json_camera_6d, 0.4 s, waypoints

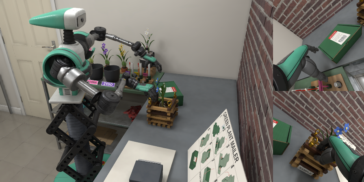R 111 51 1390, 47 85 25, 81 -31 -49, 11, tips 15 31 125, 21 57 126, 5 56 126, -13 57 122, -28 56 109. L 121 -149 1706, 13 89 43, -97 2 25, 96, tips 15 12 123, 24 -106 124, 6 -106 126, -10 -41 66, -21 -39 60. Base. Camera 1650, -4 -89 -45
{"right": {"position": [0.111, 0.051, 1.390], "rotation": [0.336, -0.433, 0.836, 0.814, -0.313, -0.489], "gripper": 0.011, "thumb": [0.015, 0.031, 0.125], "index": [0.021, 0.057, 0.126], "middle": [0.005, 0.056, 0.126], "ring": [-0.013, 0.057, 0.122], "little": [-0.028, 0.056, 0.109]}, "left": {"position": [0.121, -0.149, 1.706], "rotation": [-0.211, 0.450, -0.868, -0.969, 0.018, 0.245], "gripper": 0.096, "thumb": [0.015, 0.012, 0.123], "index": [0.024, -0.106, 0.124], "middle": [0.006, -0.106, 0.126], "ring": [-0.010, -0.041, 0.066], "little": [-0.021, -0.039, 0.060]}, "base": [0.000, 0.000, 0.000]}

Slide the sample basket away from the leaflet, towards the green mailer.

{"right": {"position": [0.112, 0.052, 1.391], "rotation": [0.337, -0.437, 0.834, 0.811, -0.315, -0.493], "gripper": 0.012, "thumb": [0.015, 0.030, 0.125], "index": [0.022, 0.058, 0.126], "middle": [0.005, 0.058, 0.126], "ring": [-0.013, 0.058, 0.123], "little": [-0.028, 0.057, 0.109]}, "left": {"position": [0.120, -0.150, 1.706], "rotation": [-0.211, 0.450, -0.868, -0.969, 0.018, 0.245], "gripper": 0.096, "thumb": [0.015, 0.012, 0.123], "index": [0.024, -0.106, 0.124], "middle": [0.006, -0.106, 0.126], "ring": [-0.010, -0.041, 0.066], "little": [-0.021, -0.039, 0.060]}, "base": [0.000, 0.000, 0.000]}
